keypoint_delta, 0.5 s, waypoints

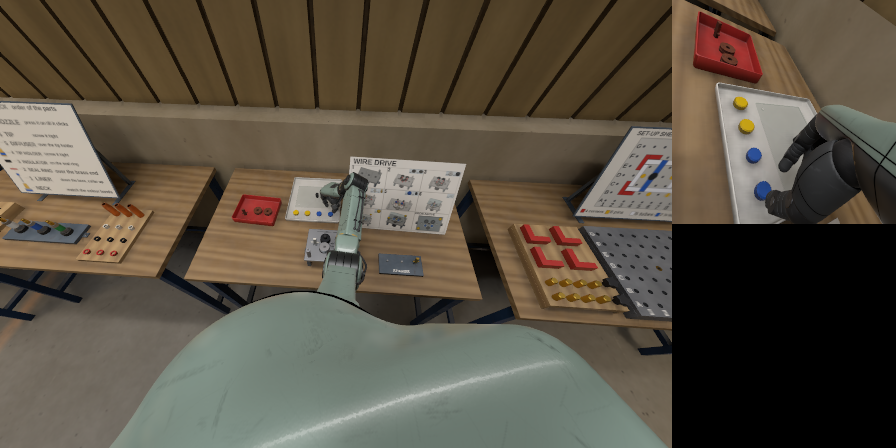R -26 819 645, 0 100 0, -68 0 73, 15, tips 19 32 148, 20 80 150, 8 53 90, -13 48 79. Base. Head -26 56. Camera 888, 0 83 56, 100 0 0

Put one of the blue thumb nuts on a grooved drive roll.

R500545499503500498496500504t500500500i500500500m500500500r500500500 B500500500 E501500
